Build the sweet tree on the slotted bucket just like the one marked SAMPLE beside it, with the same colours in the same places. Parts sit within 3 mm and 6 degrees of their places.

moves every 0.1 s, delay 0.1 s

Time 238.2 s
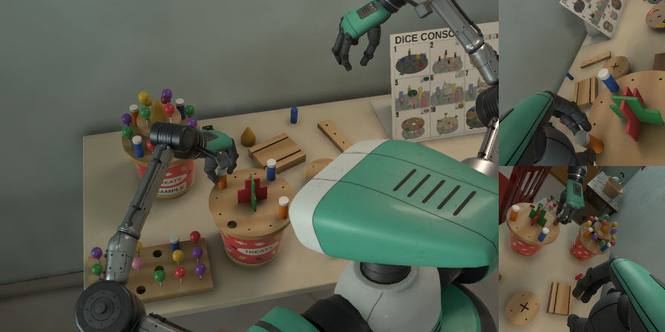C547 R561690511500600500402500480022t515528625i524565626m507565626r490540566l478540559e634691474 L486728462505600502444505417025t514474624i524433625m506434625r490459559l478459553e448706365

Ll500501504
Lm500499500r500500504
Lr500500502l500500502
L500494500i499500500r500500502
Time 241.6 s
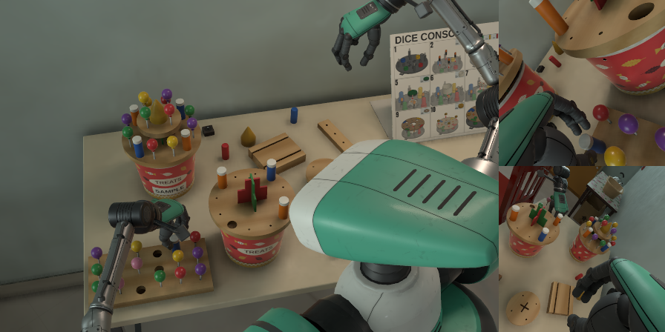C547 R561690511500600500402500480022t515528625i524565626m507565626r490540566l478540559e634691474 L459763444501600499460500408028t515474624i523432625m506432625r490459566l478460559e443719339

hold
L500500499
hold
Lt500495500i500505500m500504500
hold
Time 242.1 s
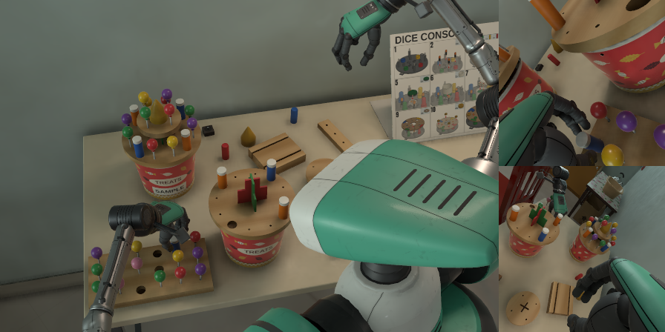C547 R561690511500600500402500480022t515528625i524565626m507565626r490540566l478540559e634691474 L459764443500600499460500408027t515474624i523432625m506432625r490459566l478460559e443719339

Li500505500m500504500
Lt500496500i500505500m500504500
Lm500504500
Lt500499500i500501500m501500500
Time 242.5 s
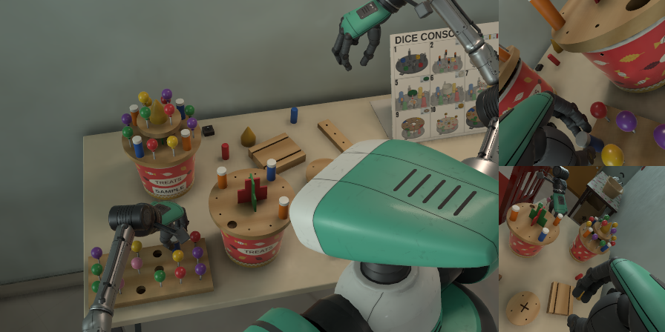C547 R561690511500600500402500480022t515528625i524565626m507565626r490540566l478540559e634691474 L459764443500600499460500408016t515469624i524439626m506438625r490459566l478460559e443719339

Lt500495498i500503499m500501499r500500499l501500499
Lt501490497i499504498m500503498r500500497l501500497
L500495500
L500486500t501491498i499506499m500504499r500500497l501500498
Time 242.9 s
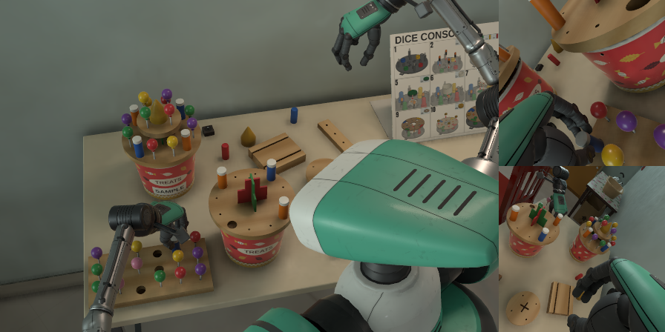C547 R561690511500600500402500480022t515528625i524565626m507565626r490540566l478540559e634691474 L459764443500600499460500408014t515468624i524439625m506438625r490459564l479460558e443719339

L500475500501501500500i499506499r500500497l501499498
L501466500m500505499l500500498
L501458500500502500500t501490497i499507497m500506498r500500497l500500498
L500449500499504500500t501489497l500500498e499481508
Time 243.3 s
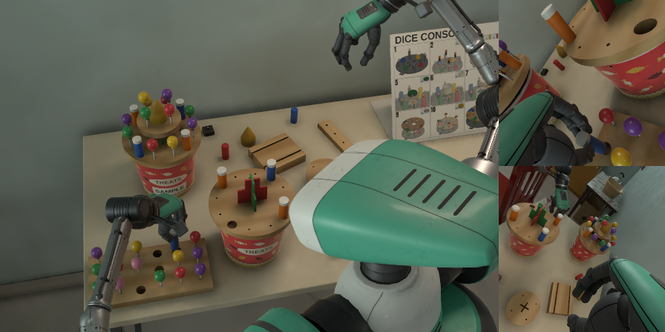C547 R561690511500600500402500480022t515528625i524565626m507565626r490540566l478540559e634691474 L459754443500600500459501409013t515467624i523440626m507439625r490460561l479460554e443715340

L502445500499505500500r500499497l500499498
L505443499500505500500t501488496m499505498l500499498
L516450496500505500500t502487496
L531459492500505500500r499499499l500499499
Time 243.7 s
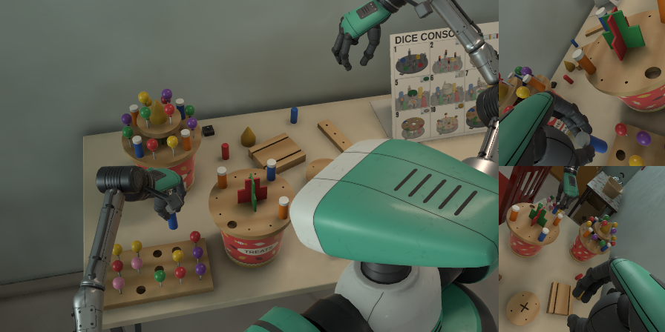C547 R561690511500600500402500480022t515528625i524565626m507565626r490540566l478540559e634690474 L460732443500600500453500412013t515467624i524440625m506439625r490459557l479459552e443708344

L544472489500505501500t502487496i499507498m500506498r499499499
L551482487500504500500e500489501
L552488486500504500500e500491501
L549491487499504500500e501492506
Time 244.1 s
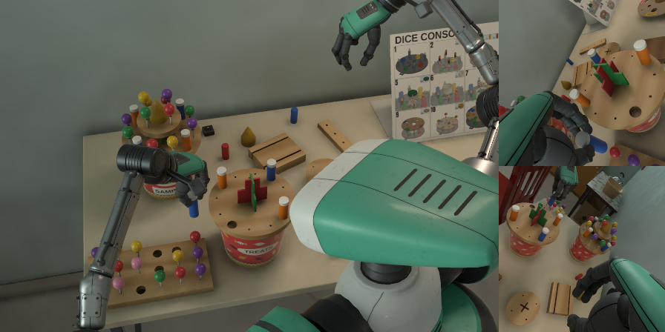C547 R561690511500600500402500480022t515528625i524565626m507565626r490540566l478540559e634691474 L478721439500600501448500415013t515467624i524440625m506439625r490458557l478458551e443703345

L540495490499504500500e501495506
L527503493e501497504
L513506496500501499500
L504504499
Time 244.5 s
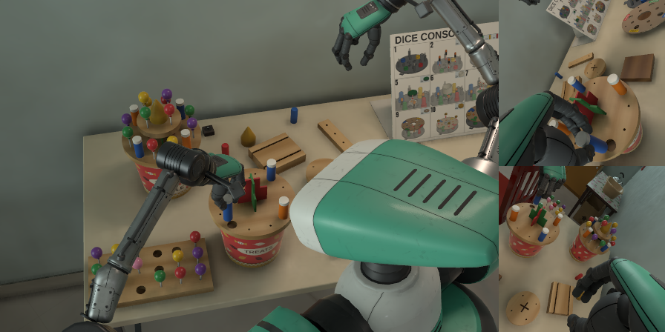C547 R561690511500600500402500480022t515528625i524565626m507565626r490540566l478540559e634691474 L492721436499600500444499417013t515467624i524440625m506439625r490458557l478458551e443702347

L500501500
hold
hold
hold
L500502499
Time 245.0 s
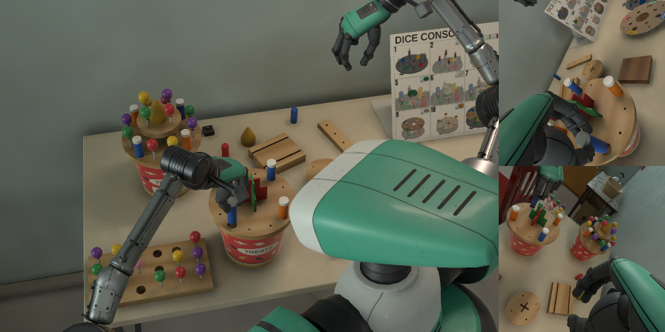C547 R561690511500600500402500480022t515528625i524565626m507565626r490540566l478540559e634691474 L493721436500600500444500417013t515467624i524440625m506439625r490458557l478458551e443702347

L500503498501500499500
L500505497502500499500
L499504497502500499500
L499505499
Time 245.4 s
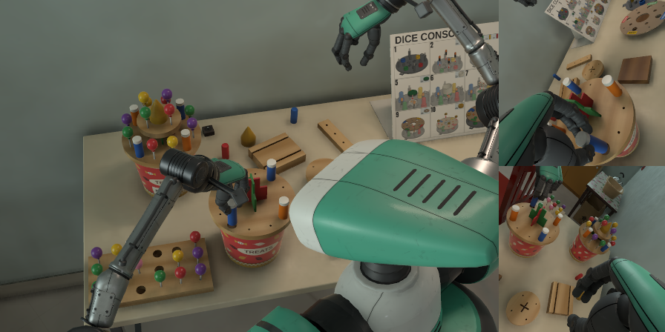C547 R561690511500600500402500480022t515528625i524565626m507565626r490540566l478540559e634691474 L493723435501600502444502417013t515467624i524440625m506439625r490458557l478458551e443704344

L500505500
L500505501
L500505500
L500505500
